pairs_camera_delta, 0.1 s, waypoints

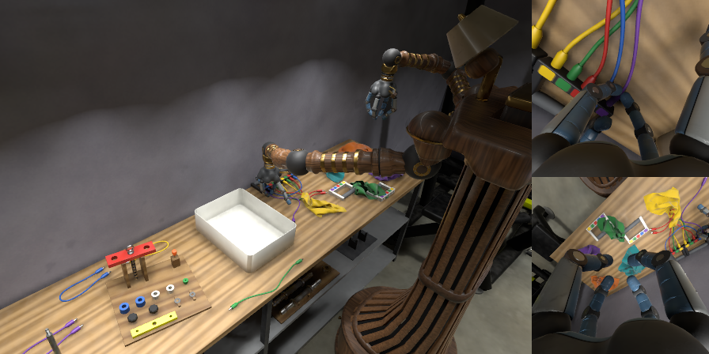R 564 -313 1801, -6 84 54, -79 -37 49, 44, tips 0 -32 178, 31 0 179, 0 31 178, -32 0 179. L 19 91 1987, 0 82 57, 70 41 -58, 163, tips 0 148 155, 11 2 178, 0 -34 132, -11 2 178. Base. Camera 1170, 5 -84 -54

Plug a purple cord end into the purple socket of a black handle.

R: position x=+0 y=+0 z=+0 rotation rx=+0.3 ry=+0.8 rz=+0.2 grip=+1 thumb thumb_x=+0 thumb_y=+0 thumb_z=+0 index index_x=+0 index_y=+0 index_z=+0 middle middle_x=+0 middle_y=+0 middle_z=+0 ring ring_x=+0 ring_y=+0 ring_z=+0 | L: position x=-3 y=-1 z=+2 rotation rx=+0.2 ry=-0.3 rz=+0.5 grip=-1 thumb thumb_x=+0 thumb_y=+0 thumb_z=+0 index index_x=-16 index_y=-6 index_z=-10 middle middle_x=+0 middle_y=+0 middle_z=+0 ring ring_x=+15 ring_y=-6 ring_z=-9 | base forward=+0 left=+0 turn_left=+0.0
